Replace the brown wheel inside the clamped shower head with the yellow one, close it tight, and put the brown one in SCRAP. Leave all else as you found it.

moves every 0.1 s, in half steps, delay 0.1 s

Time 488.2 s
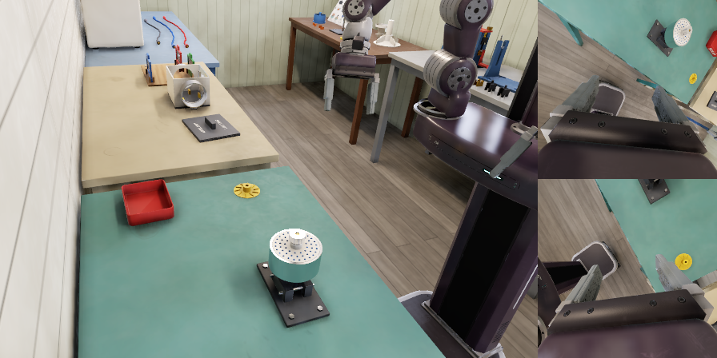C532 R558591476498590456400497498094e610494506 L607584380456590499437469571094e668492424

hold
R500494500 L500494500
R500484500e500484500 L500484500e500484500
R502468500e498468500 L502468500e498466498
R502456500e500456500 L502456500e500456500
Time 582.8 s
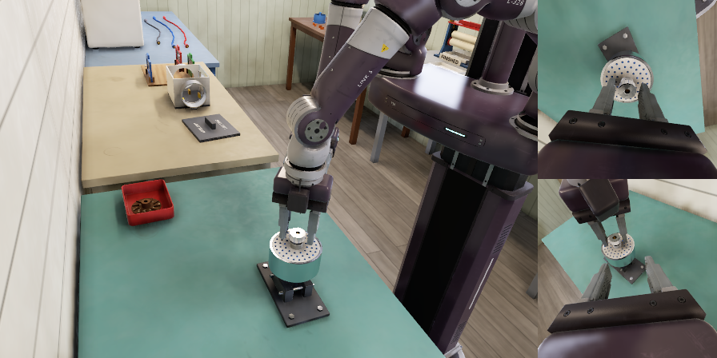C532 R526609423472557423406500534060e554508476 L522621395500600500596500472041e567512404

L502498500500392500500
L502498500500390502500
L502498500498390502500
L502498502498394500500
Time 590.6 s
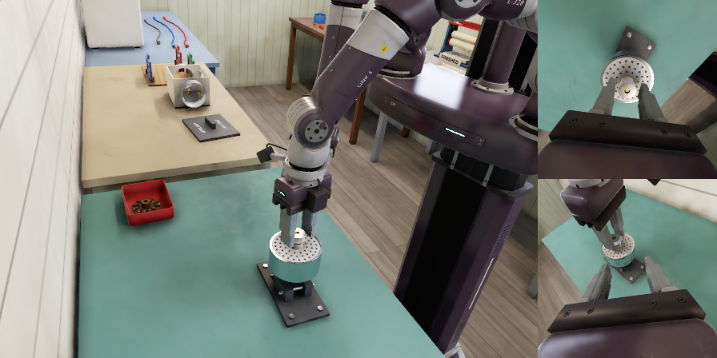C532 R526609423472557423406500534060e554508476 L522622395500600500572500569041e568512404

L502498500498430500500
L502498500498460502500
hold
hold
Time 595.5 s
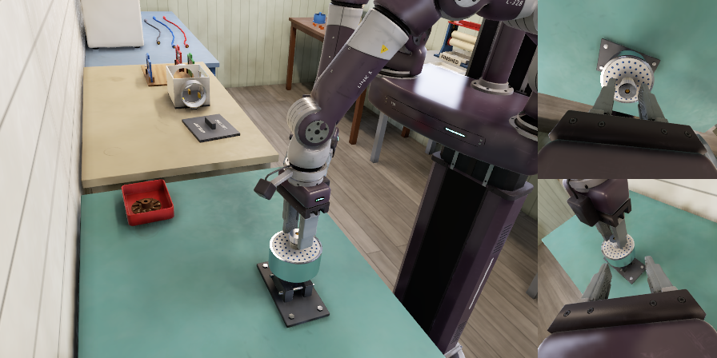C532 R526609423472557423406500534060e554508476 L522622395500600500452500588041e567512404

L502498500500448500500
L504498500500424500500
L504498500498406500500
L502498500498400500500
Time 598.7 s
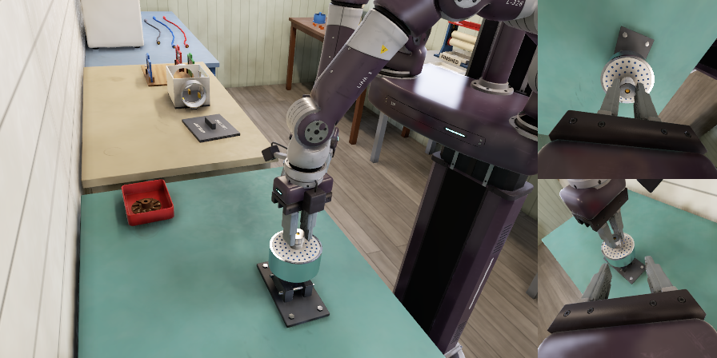C532 R526609423472557423406500534060e554508476 L522622395500600500587500549027e567512404

L504498502500506500500
L504498502500526500500
L504498502500552500500
L504498502500576500500
L504498502502594500500
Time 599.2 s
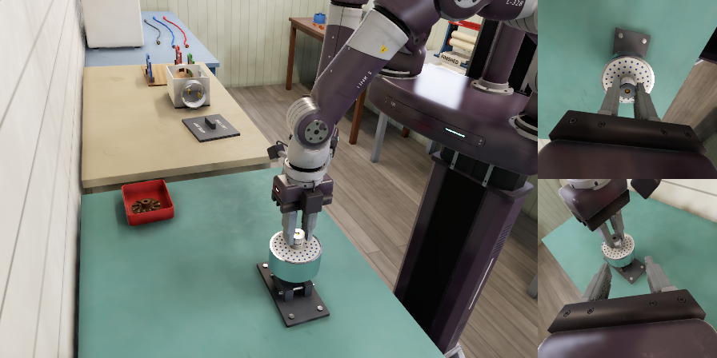C532 R526609423472557423406500534060e554508476 L522622395500600500595500531027e567512404

L504498502502602500500
L504498502502604500500
L504498502502602500500
L504498502502602500500
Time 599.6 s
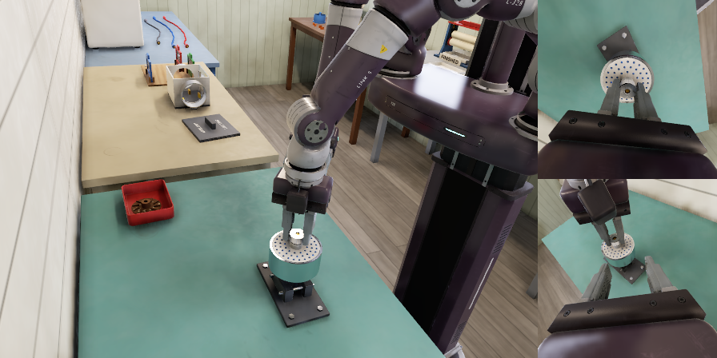C532 R526609423472557423406500534060e554508476 L522622395500600499591500459027e567512404

L504498502502604500500
L504498500502604498500
L506498500502602498500
L506498500502604500500
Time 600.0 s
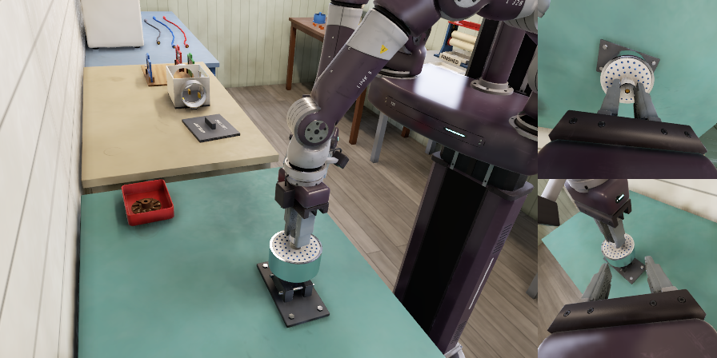C532 R526609423472557423406500534060e554508476 L522622395500600500537500407027e567512404

L506498500502604500500
L506498500502602498500
L506498500500602498500
L506498500500602498500
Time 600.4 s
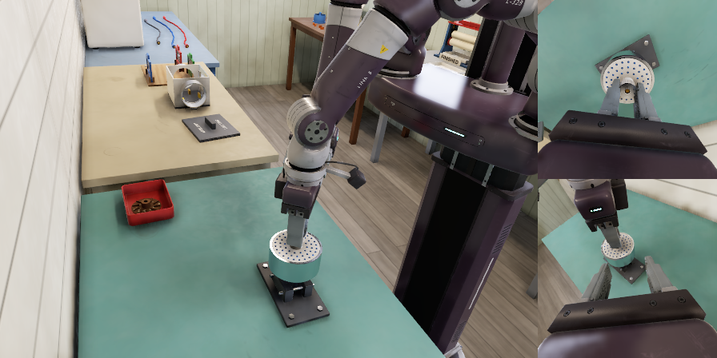C532 R526609423472557423406500534060e554508476 L522622395499600500470499405027e567512404

L504498500502602498500
L504498500502602498500
L504498500500604500500
L504498500500604500500
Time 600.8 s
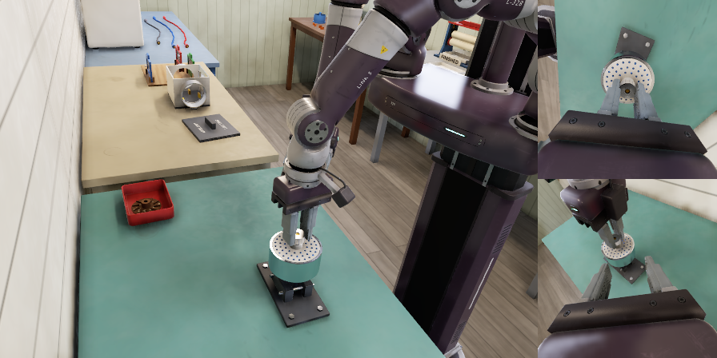C532 R526609423472557423406500534060e554508476 L522622395500600500409500459028e567512404

L504498500500590500500
L504500500500568500500
L504500500500540500500
hold
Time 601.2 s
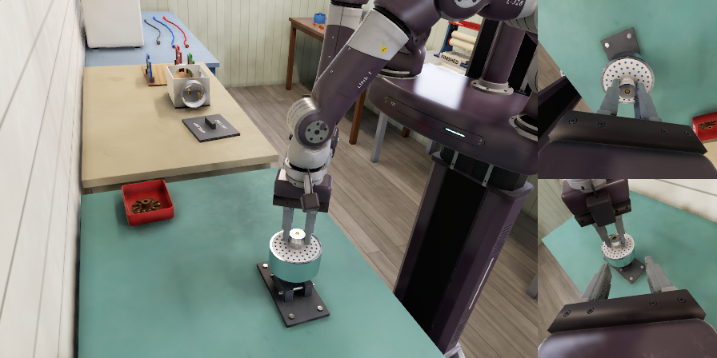C532 R526609423472557423406500534060e554508476 L522622395500600500403500522028e568512404

L504498500
hold
L504498500500500498523
hold
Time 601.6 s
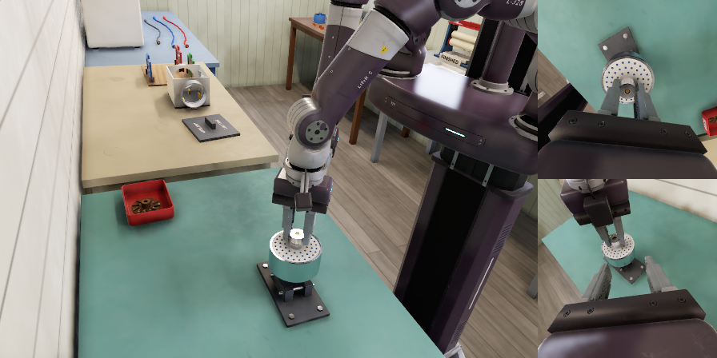C532 R526609423472557423406500534060e554508476 L522622395499600500404500529027e568512404

L502498500500500500500
hold
L502496500
L502478500
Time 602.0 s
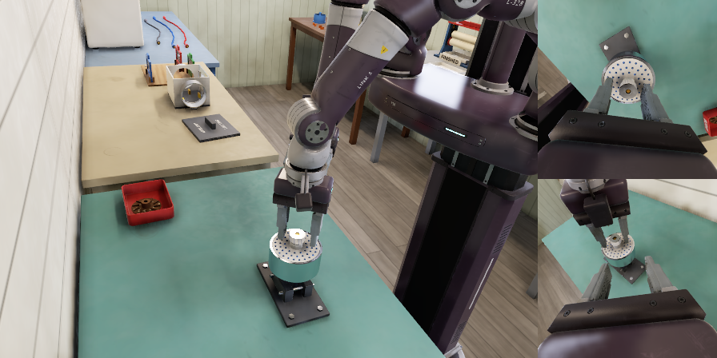C532 R526609423472557423406500534060e554508476 L522622395500600500404500529050e567512404

L502458500500500502500
L502450496499498508500
L503450488497496514504
L506458476496494522500
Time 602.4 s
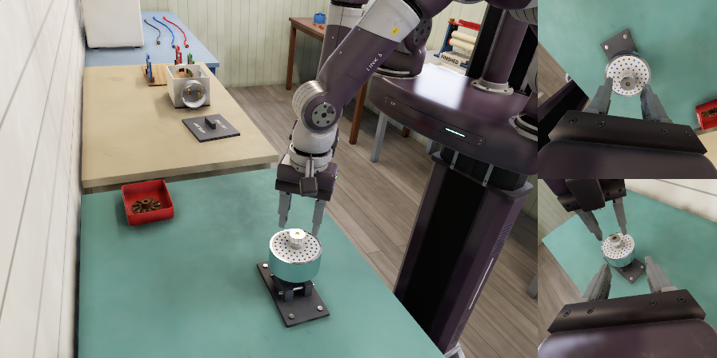C532 R526609423472557423406500534060e554508476 L522614394496600499404496528052e570506404

L511470465494492528500
L513480457491490531500
L514486455491488531505
Re502500500 L516488453492488529500e526478482
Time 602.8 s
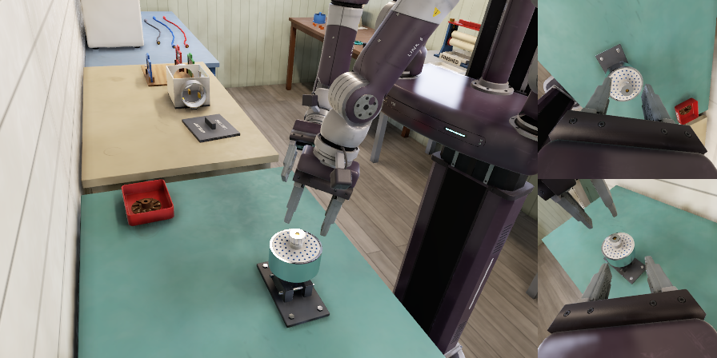C532 R526609423472557423406500533060e554508476 L524608386475597493405477522059e579498402

L516486455490488529503e527484484
L516486453489486531500e525492484
L516486451488486531500e524498482
L516484449486488529500e518498481
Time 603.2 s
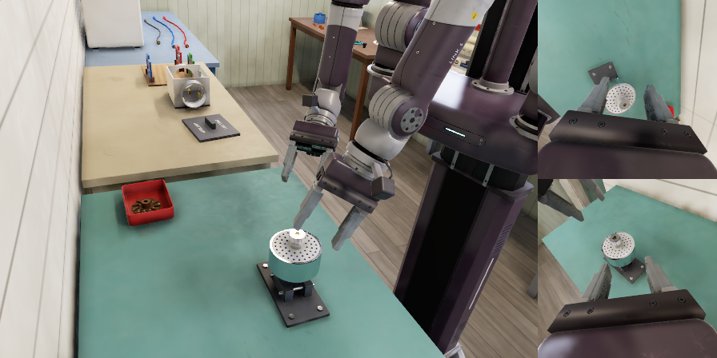C532 R526609423472557423406500534060e554509476 L527605376455588483411457515062e585494398

L518486449486488529505
L516484451486488529500
L518484453486486529500
L518484455486486527500
